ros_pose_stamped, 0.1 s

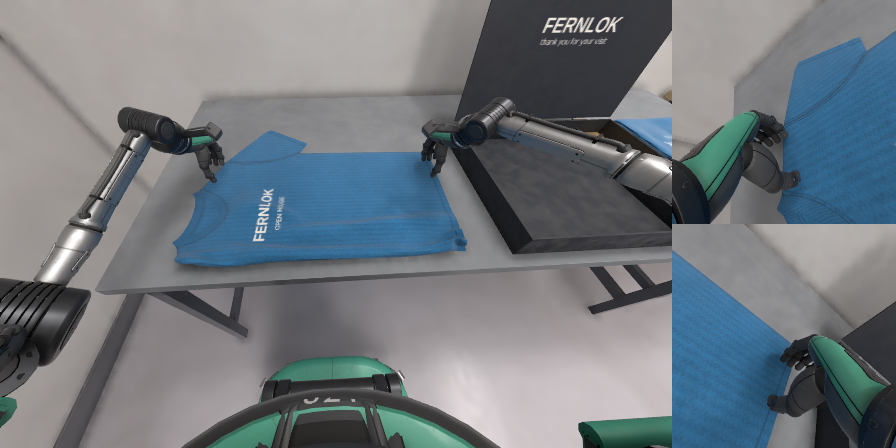R 644 -301 39, 1 -1 -100, 100 1 1, 55, tips 15 12 124, 21 82 126, 4 82 126, -13 83 122, -28 85 109. L 647 304 38, 1 1 -100, -100 -2 -1, 55, tips 15 -12 124, 21 -82 125, 4 -82 125, -12 -82 122, -28 -84 109. Base. Camera 144 -4 461, 58 -3 -81, -5 -100 1
right_pose: {position: {x: 0.6437, y: -0.3008, z: 0.0387}, orientation: {x: 0.704, y: 0.711, z: 0.002, w: 0.006}}
right_gripper: {position: 0.0552}
right_thumb: {thumb_x: 0.0152, thumb_y: 0.0117, thumb_z: 0.1244}
right_index: {index_x: 0.0209, index_y: 0.0820, index_z: 0.1256}
right_middle: {middle_x: 0.0039, middle_y: 0.0818, middle_z: 0.1257}
right_ring: {ring_x: -0.0125, ring_y: 0.0827, ring_z: 0.1219}
right_little: {little_x: -0.0276, little_y: 0.0846, little_z: 0.1094}
left_pose: {position: {x: 0.6474, y: 0.3044, z: 0.0375}, orientation: {x: -0.714, y: 0.700, z: -0.001, w: 0.005}}
left_gripper: {position: 0.0547}
left_thumb: {thumb_x: 0.0150, thumb_y: -0.0119, thumb_z: 0.1241}
left_index: {index_x: 0.0213, index_y: -0.0815, index_z: 0.1251}
left_middle: {middle_x: 0.0035, middle_y: -0.0817, middle_z: 0.1254}
left_ring: {ring_x: -0.0124, ring_y: -0.0825, ring_z: 0.1219}
left_little: {little_x: -0.0277, little_y: -0.0840, little_z: 0.1095}
base: {forward: 0.0000, left: 0.0000, turn_left: 0.000}

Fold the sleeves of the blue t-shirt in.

right_pose: {position: {x: 0.6450, y: -0.3005, z: 0.0375}, orientation: {x: 0.704, y: 0.710, z: 0.003, w: 0.007}}
right_gripper: {position: 0.0553}
right_thumb: {thumb_x: 0.0152, thumb_y: 0.0114, thumb_z: 0.1244}
right_index: {index_x: 0.0209, index_y: 0.0822, index_z: 0.1256}
right_ring: {ring_x: -0.0125, ring_y: 0.0828, ring_z: 0.1219}
right_little: {little_x: -0.0275, little_y: 0.0846, little_z: 0.1094}
left_pose: {position: {x: 0.6482, y: 0.3046, z: 0.0364}, orientation: {x: -0.714, y: 0.700, z: -0.002, w: 0.007}}
left_thumb: {thumb_x: 0.0151, thumb_y: -0.0121, thumb_z: 0.1241}
left_index: {index_x: 0.0212, index_y: -0.0817, index_z: 0.1251}
left_middle: {middle_x: 0.0036, middle_y: -0.0817, middle_z: 0.1253}
left_ring: {ring_x: -0.0123, ring_y: -0.0827, ring_z: 0.1219}
left_little: {little_x: -0.0277, little_y: -0.0842, little_z: 0.1094}
